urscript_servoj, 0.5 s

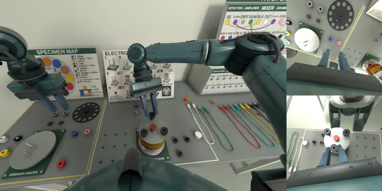R joints 102 17 -100 90 130 -104 -124, 344 -57 164, -55 -17 -82, -31 95 0, 24. L joints 100 65 -83 120 -78 102 -115, 374 270 190, 0 0 -100, 16 -99 0, 29. Torso joints 381. Base. Camera 112 -7 465, 73 -6 -68, -9 -100 0
servoj([1.7817, 0.2895, -1.7517, 1.5757, 2.2763, -1.8092, -2.1667]) # right
rq_move(200) # right
servoj([1.7380, 1.1406, -1.4426, 2.0919, -1.3635, 1.7782, -2.0060]) # left
rq_move(187) # left
set_torso([0.381])
set_base([0.000, 0.000, 0.0000])

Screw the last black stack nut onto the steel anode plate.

servoj([1.7650, 0.2901, -1.7569, 1.5818, 2.2601, -1.7961, -2.1667]) # right
rq_move(165) # right
